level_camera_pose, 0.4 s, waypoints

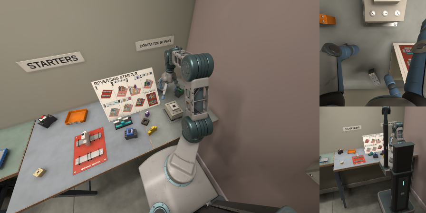R 66 570 641, -1 100 0, -93 -1 36, 89, tips 0 -54 157, 124 0 138, 0 55 157, -124 0 138. Base. Camera 697, 0 78 63, 100 0 0
R516643410499600500407499536089t500500500i500500500m500500500r500500500 B500500500

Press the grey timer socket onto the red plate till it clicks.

R514654431500600500402500519089i499500500
